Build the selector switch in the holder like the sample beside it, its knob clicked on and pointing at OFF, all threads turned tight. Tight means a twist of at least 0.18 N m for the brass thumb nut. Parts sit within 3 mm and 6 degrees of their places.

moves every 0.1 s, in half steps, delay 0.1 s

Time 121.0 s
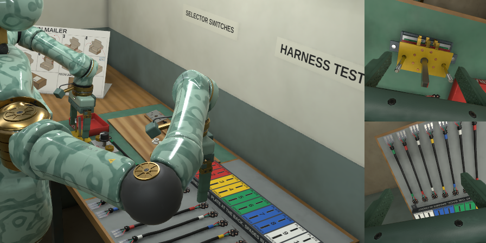C525 R509641463501600501452500588110e491601394 L423671596492600495447500585104e361600625

L552446500497538507500
L575480499496558509500
L581504501496566509500
L575516502498570511500
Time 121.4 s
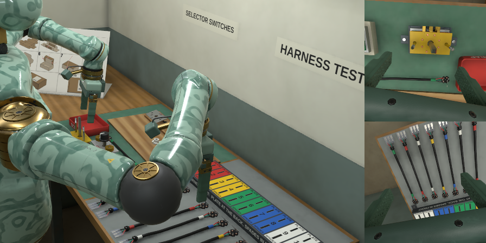C525 R509641463501600501452500588110e491601394 L434662596486599496474500597104e378595625

L572520502499572510500
L574520501501572509500
L575520502503572508500e587508473
L576520504503572508500e581512470
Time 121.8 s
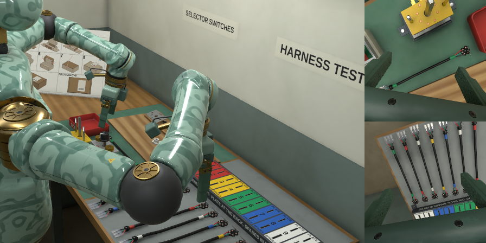C525 R509641463501600501452500588110e491601394 L449666596479598504525501597104e399596621

L577518506505572508500e578522467
L577520506507570507500e573532466
L580518506508572505500e563530465
L579518505508572505500
